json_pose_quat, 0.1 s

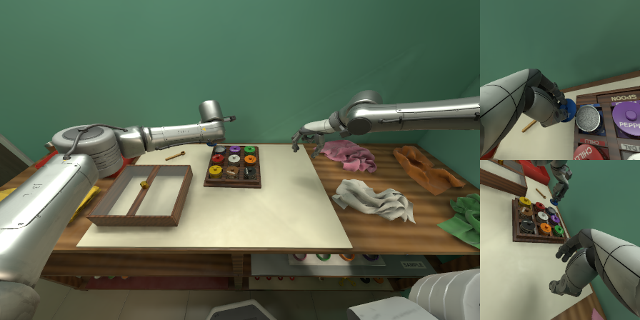R 582 -342 171, 0 0 -100, 77 64 0, 50, tips 13 17 134, 26 84 135, 7 84 135, -11 44 71. L 801 22 113, 6 2 -100, -96 -29 -6, 5, tips 17 -40 134, 26 -63 135, 6 -60 134, -11 -47 60. Base. Camera 139 -16 565, 74 -12 -67, -16 -99 0
{"right": {"position": [0.582, -0.342, 0.171], "rotation": [0.001, -0.422, -0.906, 0.000], "gripper": 0.050, "thumb": [0.013, 0.017, 0.134], "index": [0.026, 0.084, 0.135], "middle": [0.007, 0.084, 0.135], "ring": [-0.011, 0.044, 0.071]}, "left": {"position": [0.801, 0.022, 0.113], "rotation": [0.026, -0.802, 0.596, -0.018], "gripper": 0.005, "thumb": [0.017, -0.040, 0.134], "index": [0.026, -0.063, 0.135], "middle": [0.006, -0.060, 0.134], "ring": [-0.011, -0.047, 0.060]}, "base": [0.000, 0.000, 0.000]}

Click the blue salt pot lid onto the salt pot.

{"right": {"position": [0.582, -0.341, 0.171], "rotation": [0.001, -0.422, -0.906, 0.001], "thumb": [0.013, 0.018, 0.134], "index": [0.025, 0.084, 0.135]}, "left": {"position": [0.790, -0.007, 0.111], "rotation": [0.025, -0.802, 0.597, -0.018], "gripper": 0.000, "thumb": [0.016, -0.054, 0.129], "index": [0.024, -0.052, 0.131], "middle": [0.006, -0.056, 0.132]}}
